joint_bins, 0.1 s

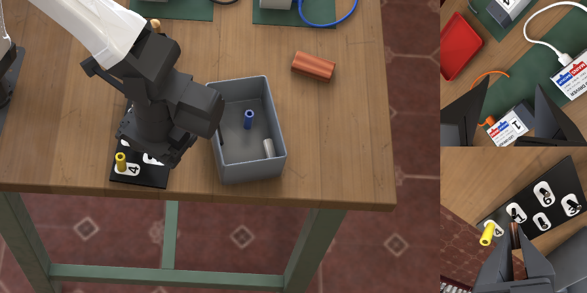R joints -17 9 114 55 90 9, 317 -373 857, 4 -2 -100, 45 89 0, 15. L joints -18 -32 143 42 76 113, 325 302 920, 50 -9 -86, -70 -62 -34, 75. Camera 457 -899 1866, -1 47 -88, 99 12 5

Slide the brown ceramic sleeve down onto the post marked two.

128 129 128 128 128 128 48 128 128 128 128 128 128 255
